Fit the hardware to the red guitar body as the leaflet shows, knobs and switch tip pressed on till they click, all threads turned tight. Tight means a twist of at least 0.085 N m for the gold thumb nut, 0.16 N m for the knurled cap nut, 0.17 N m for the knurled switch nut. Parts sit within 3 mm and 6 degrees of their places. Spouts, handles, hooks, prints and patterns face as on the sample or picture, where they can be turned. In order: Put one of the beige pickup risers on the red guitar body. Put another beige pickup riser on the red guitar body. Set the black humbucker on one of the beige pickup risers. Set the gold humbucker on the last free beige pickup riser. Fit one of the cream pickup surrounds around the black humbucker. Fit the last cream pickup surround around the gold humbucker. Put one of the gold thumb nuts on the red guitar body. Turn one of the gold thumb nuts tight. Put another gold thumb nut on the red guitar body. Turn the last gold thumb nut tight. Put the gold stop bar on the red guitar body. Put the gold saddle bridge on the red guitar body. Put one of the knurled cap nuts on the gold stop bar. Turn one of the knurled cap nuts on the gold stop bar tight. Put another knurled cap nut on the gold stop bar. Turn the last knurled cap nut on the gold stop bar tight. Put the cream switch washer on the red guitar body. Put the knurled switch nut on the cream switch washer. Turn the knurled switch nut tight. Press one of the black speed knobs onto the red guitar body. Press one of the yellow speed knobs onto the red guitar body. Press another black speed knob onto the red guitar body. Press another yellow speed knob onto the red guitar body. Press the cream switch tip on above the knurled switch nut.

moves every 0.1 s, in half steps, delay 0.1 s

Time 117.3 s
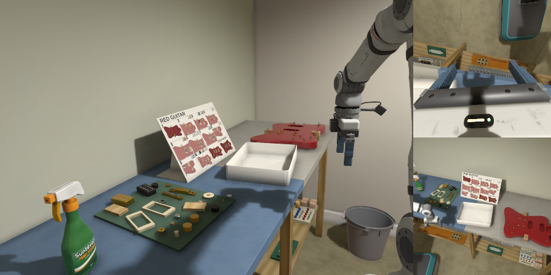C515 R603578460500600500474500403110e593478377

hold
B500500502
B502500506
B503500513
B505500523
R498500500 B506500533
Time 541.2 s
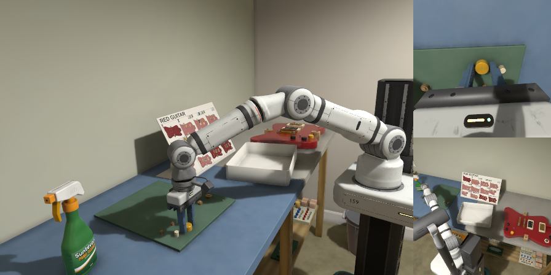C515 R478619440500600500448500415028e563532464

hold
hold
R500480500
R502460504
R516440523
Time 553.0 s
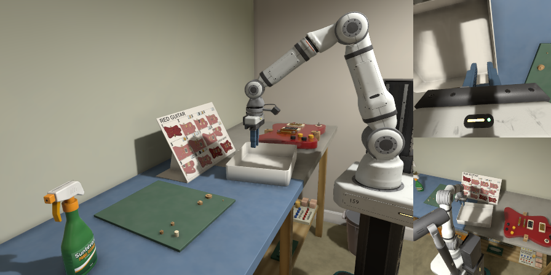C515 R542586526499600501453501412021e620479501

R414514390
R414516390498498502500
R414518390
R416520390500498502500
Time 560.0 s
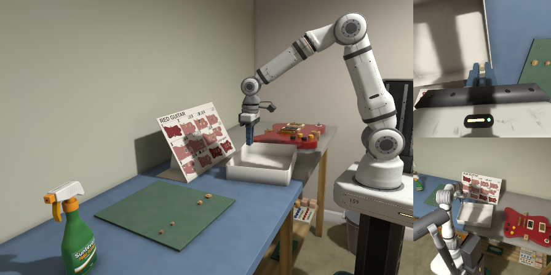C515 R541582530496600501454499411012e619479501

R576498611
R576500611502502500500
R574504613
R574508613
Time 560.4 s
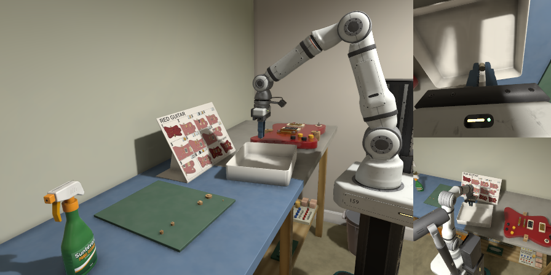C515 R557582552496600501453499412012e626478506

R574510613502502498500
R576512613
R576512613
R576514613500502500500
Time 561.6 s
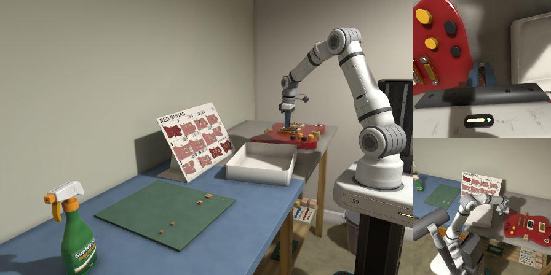C515 R605590619497600501451500413012e632487538

R565516600
R552512578
R538510557
R520504531
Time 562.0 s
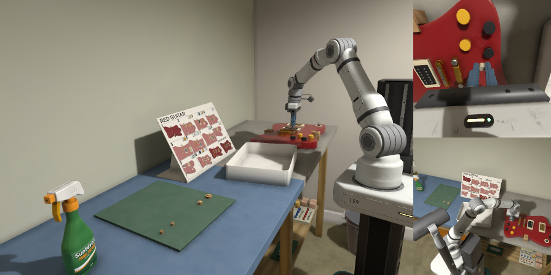C515 R617593637497600502450500413012e636495552

R507502512500502500500
hold
hold
hold
hold
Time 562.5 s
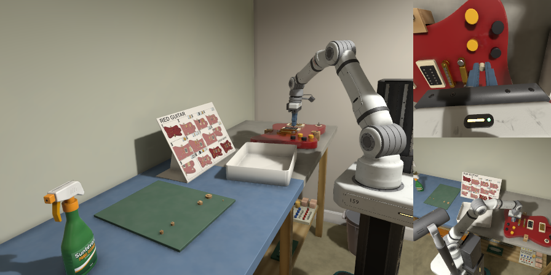C515 R619593640497600502449500414012e637498555

R498500500
hold
R498500500
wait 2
B498500500
B494500500
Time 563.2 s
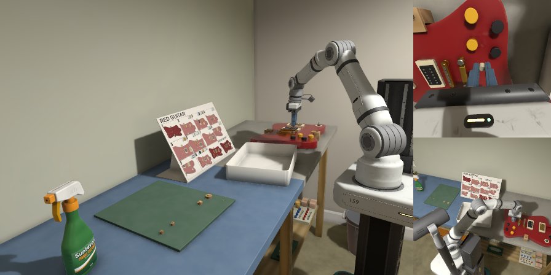C515 R618593640497600502449500414012e637498555

B487500499
B480500497
B473500496
B467500494
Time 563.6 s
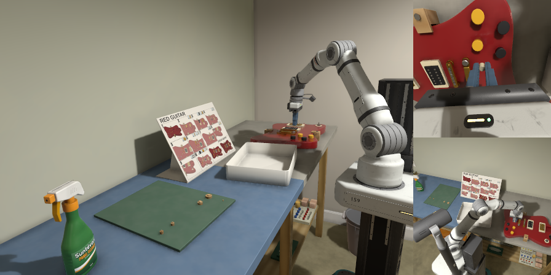C515 R622593643497600502449500414012e640498558

B462500492
B458501489
B454501488
B451502489
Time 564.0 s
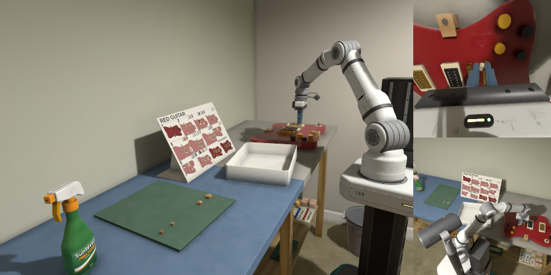C515 R633593655497600502449500414012e651498570

B450502490
B450502490
B451503493
B453503495
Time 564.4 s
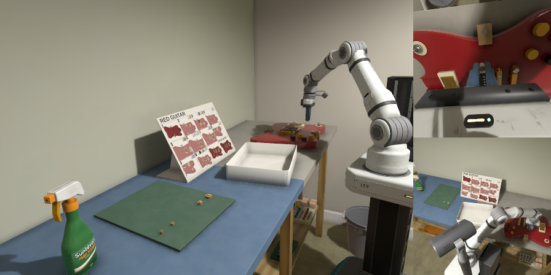C515 R650593671497600502446500416012e666498585

B457503498
B461504501
B466504503
B472504507
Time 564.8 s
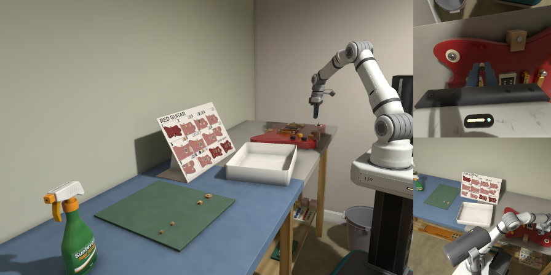C515 R667594685497600502444500417012e680498599

B479505509
B486505509
B492505509
hold
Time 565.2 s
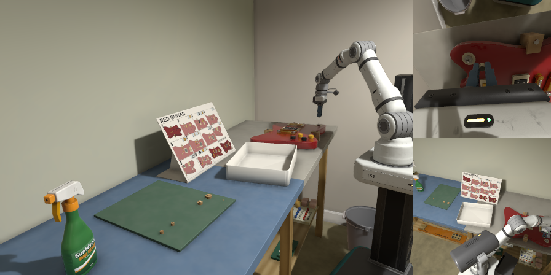C515 R674593691497600502443500418012e687498605

hold
hold
hold
hold
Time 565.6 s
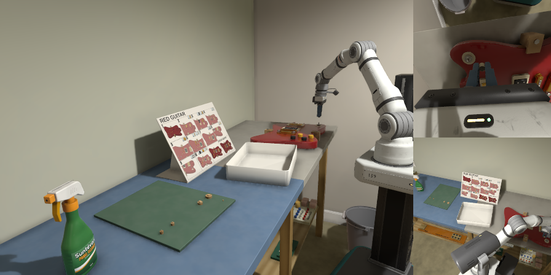C515 R674593691497600502444500417012e687498605

R503504510 B500500500
R508510524
R515518537500498500500
R517522543
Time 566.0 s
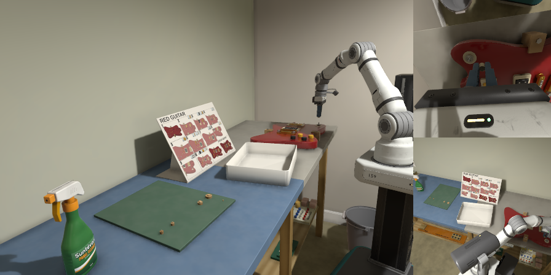C515 R674594693497600502444500417012e687499607

R515524535
R510522523
R505514512
R502504504
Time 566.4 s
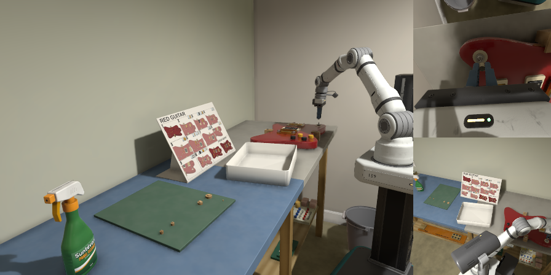C515 R677599700497600502445500417012e688505613

hold
hold
hold
R502510498
R502520498
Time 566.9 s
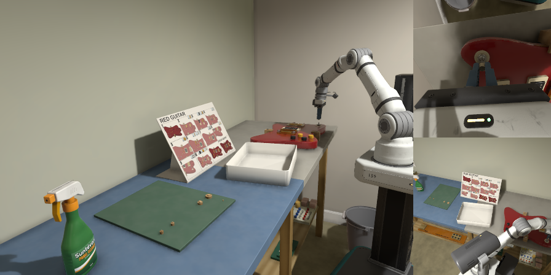C515 R678600701497600502445500417012e688506614

R502526500
R500522502
R500514500
hold
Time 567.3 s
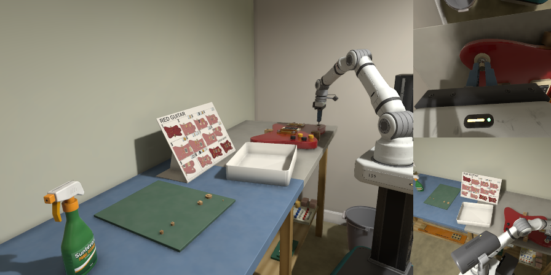C515 R678604701497600502445500417012e688507615

hold
hold
R498504500
R498510500
R500514500
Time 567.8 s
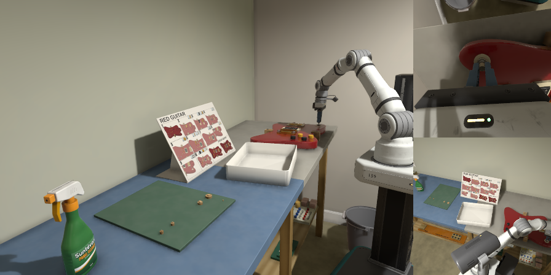C515 R678605701497600502445500417012e688507615

R500514500
R500518500
R500522500
R500524500
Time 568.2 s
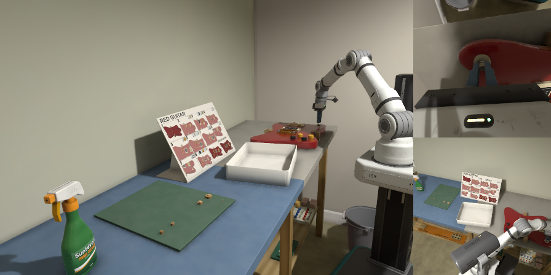C515 R678606701497600503445500417012e688508616

R500522500
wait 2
R500514500
R500508500
R500502500
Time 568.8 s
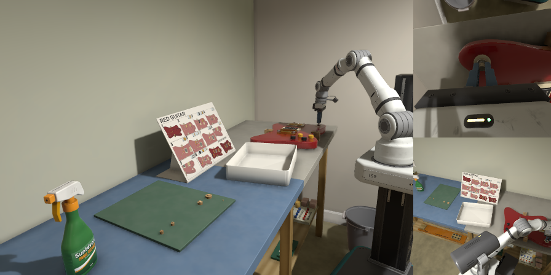C515 R678606701497600502445500417012e688508616

R500498500
R500496500
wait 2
R500496500500500500510
R500496500500500500508
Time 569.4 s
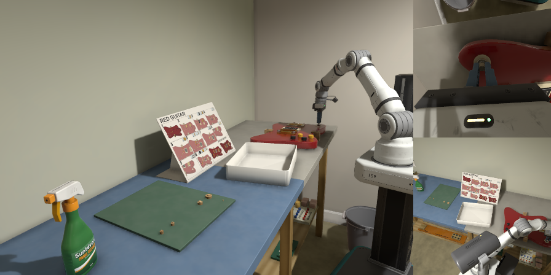C515 R678606701497600502445500417012e688508616

hold
hold
hold
hold
hold
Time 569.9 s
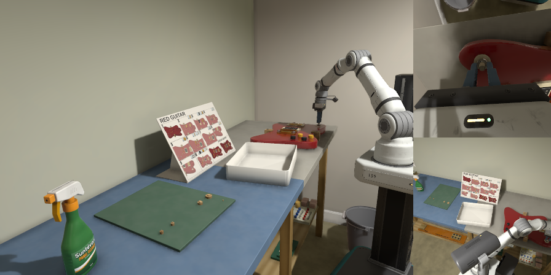C515 R678606701497600502445500417020e688508616

hold
R500484498
R498466498500500498500
R494442494
R485428489
R468416478498500498500
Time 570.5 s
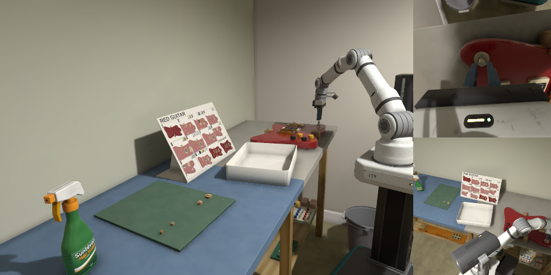C515 R677599700498600502445500417020e688505614

R454412467
R447420464498500496500
R453432465498500496540
R462450475498500498540
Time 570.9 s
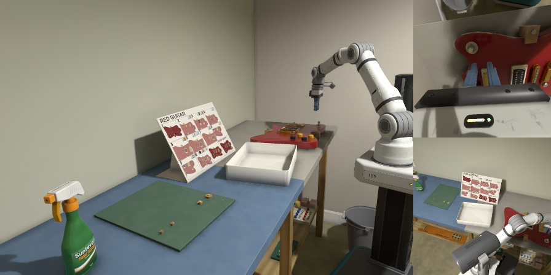C515 R669582695499600501445500417020e684498606

R473464482500500500540
R485482491500500500540
R496494496500500500540
R500500500498500500540
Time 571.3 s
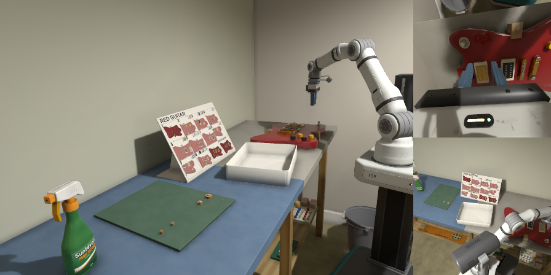C515 R663574691500600501445501417042e682495602

R500500500498500500540
R500500500500500500540
R500502500500500500535
hold
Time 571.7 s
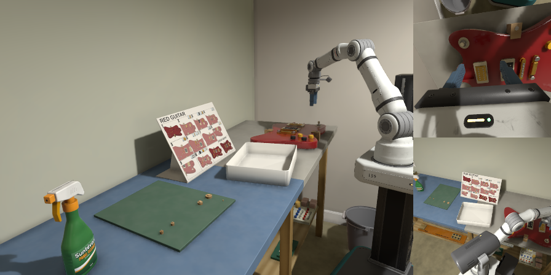C515 R663574691500600500445500417078e682496602

hold
hold
hold
hold
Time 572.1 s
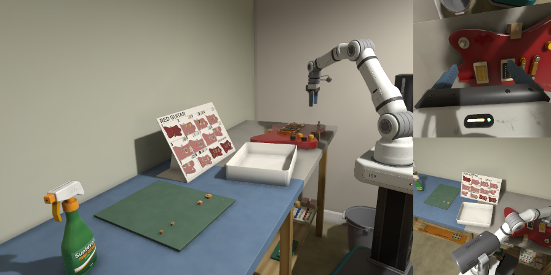C515 R663575691500600500445500417104e682496602

hold
hold
hold
hold
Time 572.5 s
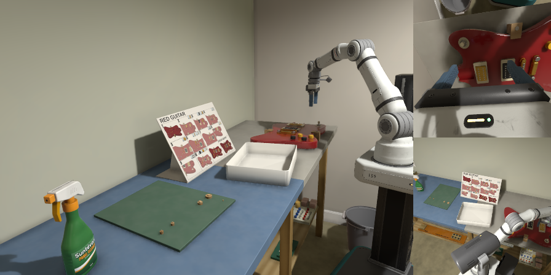C515 R663575691500600500445500417104e682496602

hold
hold
hold
hold
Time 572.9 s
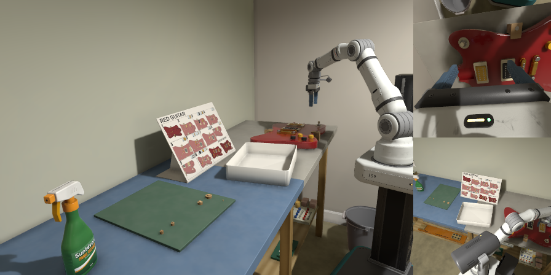C515 R663575691500600500445500417104e682496602

done
